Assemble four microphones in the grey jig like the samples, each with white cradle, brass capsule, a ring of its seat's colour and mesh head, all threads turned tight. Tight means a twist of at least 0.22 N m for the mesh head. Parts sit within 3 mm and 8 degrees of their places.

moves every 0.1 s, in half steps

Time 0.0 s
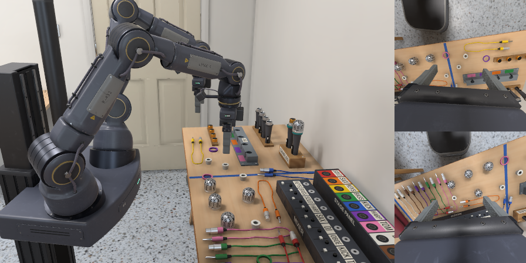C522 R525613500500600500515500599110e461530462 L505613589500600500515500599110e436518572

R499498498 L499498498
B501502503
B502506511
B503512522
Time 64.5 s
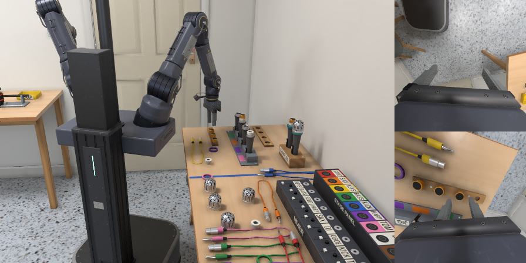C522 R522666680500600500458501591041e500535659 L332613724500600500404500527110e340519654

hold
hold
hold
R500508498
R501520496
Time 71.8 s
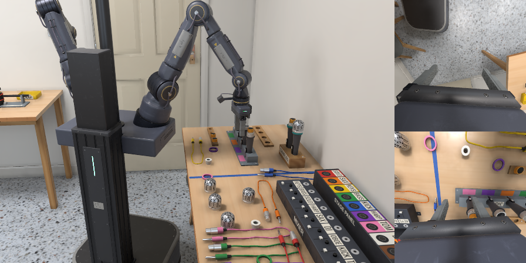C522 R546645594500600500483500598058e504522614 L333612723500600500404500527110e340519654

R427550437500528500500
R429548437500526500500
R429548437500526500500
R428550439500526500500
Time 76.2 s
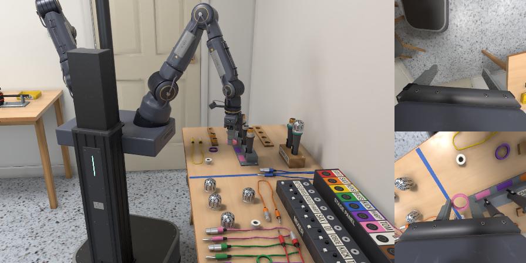C522 R540650589500600499528501596042e509525617 L333612724500600500404500527110e340519654

R570448560
R570448560
R568450560
R561460554
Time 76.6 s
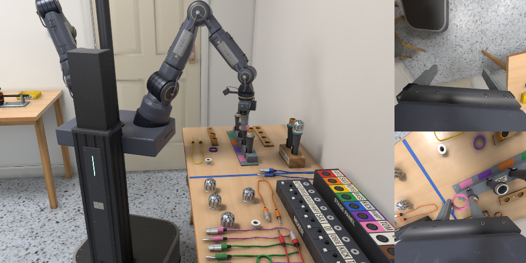C522 R555639601500600499528501596042e505523620 L333612724500600500404500527110e340519654

R544480539
R527500523
R512506509
hold
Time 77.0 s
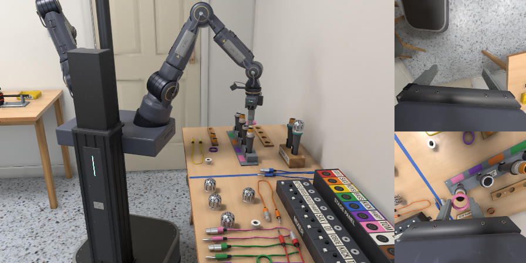C522 R562637607499600499528501596042e507525624 L333612724500600500404500527110e340519654

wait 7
R499498498
hold
R499498498
hold
hold
hold
hold
hold
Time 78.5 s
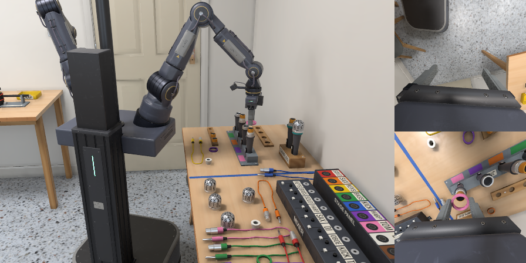C522 R562637607500600499528501596042e507524623 L333612724500600500404500527110e340519654

R499512498
R498528500
R498540500
R499546498
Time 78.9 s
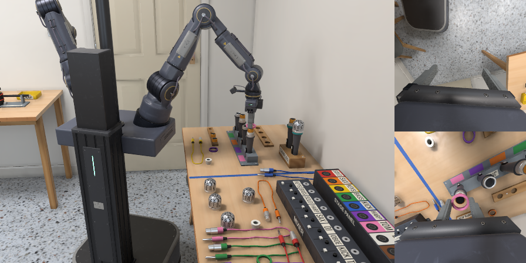C522 R561642607500600499528501596042e510527625 L333612724500600500404500527110e340519654

R499546498
R498542500
R500532500
R499522498
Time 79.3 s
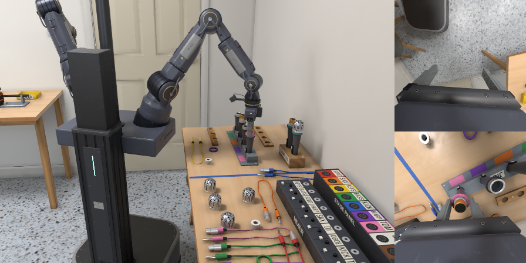C522 R561651607500600499528501596042e516531628 L333612724500600500404500527110e340519654

R499510498
hold
hold
R500500500502500500516
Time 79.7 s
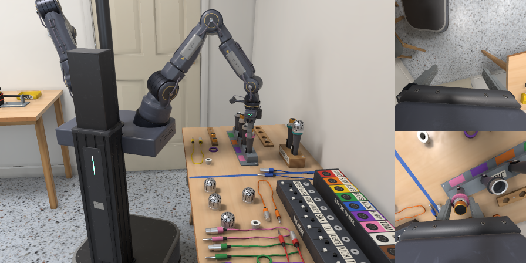C522 R561652607500600499528501596042e517532628 L333613724500600500404500527110e340519654

hold
hold
hold
R499500498
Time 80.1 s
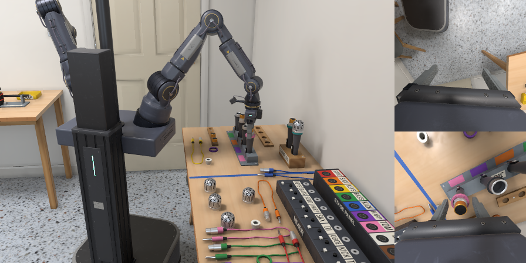C522 R561652607500600500528500596058e517532628 L333612724500600500404500527110e340519654

hold
hold
R500482498500498498500
R500462500500494498500
R503432503500488500500
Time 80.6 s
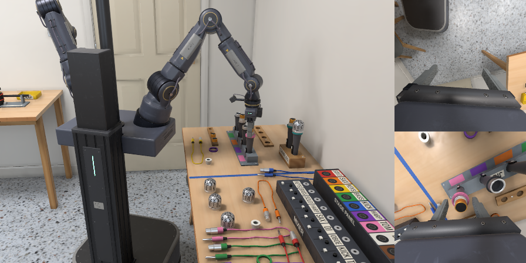C522 R562649607500600500526500596058e515530626 L333612724500600500404500527110e340519654

R515414508500482500500
R546432523500478500500e483490504
R575464539500478500500
R595492550500478502500
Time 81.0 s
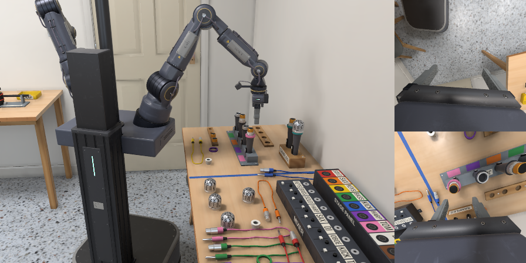C522 R570635612500600500512500599058e511528627 L332613723500600500404500527110e340519654

R599508551500478500500
R602514554500476500500
R598514553500478500500
R598514553500478498500
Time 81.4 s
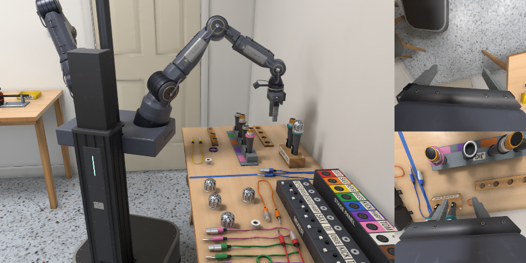C522 R591637623499600500496500600058e524541635 L333612724500600500404500527110e340519654

R597516550500478498500
R592526547500478498500
R584544543500478498500
R557574528502478499500
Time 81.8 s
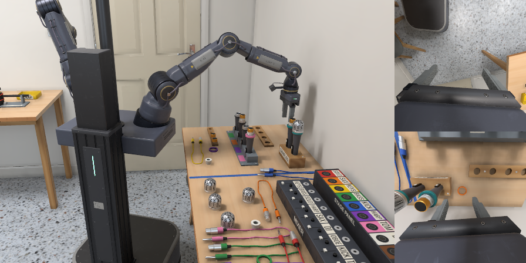C522 R610644634499600499480500598058e537559637 L333612724500600500404500527110e340519654

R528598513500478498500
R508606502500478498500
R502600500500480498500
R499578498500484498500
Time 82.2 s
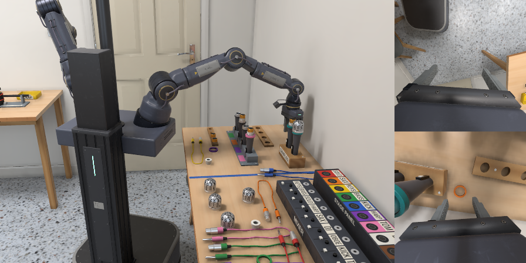C522 R614665635500600500465500594058e543574637 L333612724500600500404500527110e340519654

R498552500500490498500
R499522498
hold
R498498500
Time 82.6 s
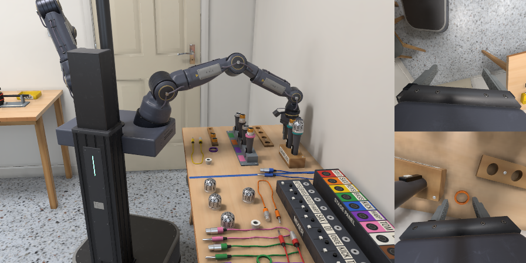C522 R614672635500600500461500592058e544578637 L333612724500600500404500527110e340519654

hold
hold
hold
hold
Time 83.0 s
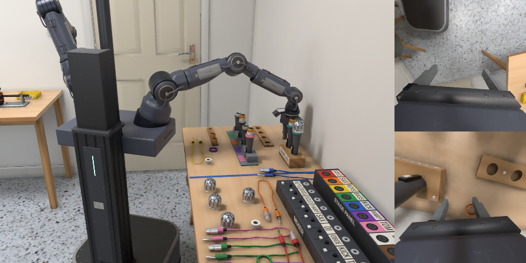C522 R614672635500600500461500592058e544578637 L333612724500600500404500527110e340519654

hold
R504498507501506494500
R512496517502512490500
R519496531503520488500
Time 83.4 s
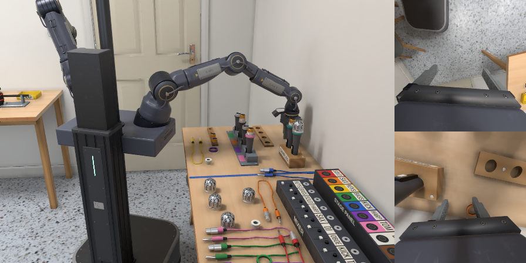C522 R615672637504600501465501594058e544577638 L333612724500600500404500527110e340519654

R523498541503526486500
R526500545503528486500
R527498542503528486500
R524496537505524487500
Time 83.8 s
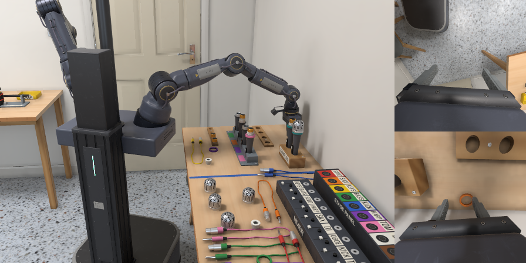C522 R621672646513599501484501599058e543580643 L333612724500600500404500527110e340519654

R515496524505516487500
R507496512502508490500e493498519
hold
hold
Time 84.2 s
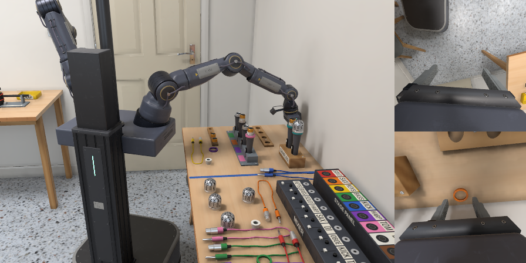C522 R623672650519598502492500600058e541580646 L333612724500600500404500527110e340518654

hold
hold
R500506500
R502516500
R504528501
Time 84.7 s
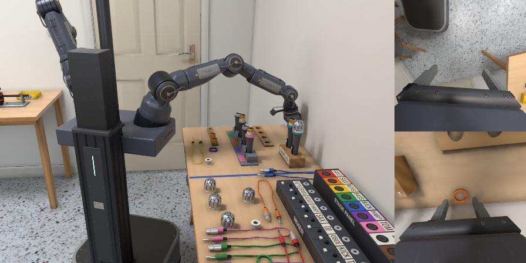C522 R624673650519598502491500600058e542581646 L333612724500600500404500527110e340519654

R504536501
R504532501
R500522500
hold
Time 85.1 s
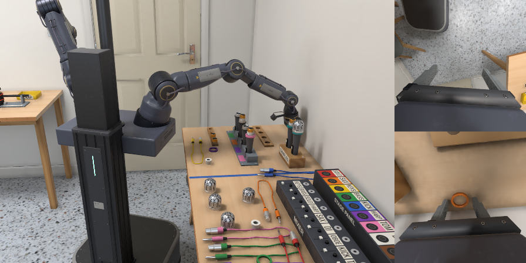C522 R625680650519598502492500600058e543587645 L333612724500600500404500527110e340518654

R499502498
hold
R499498498500502500473
hold
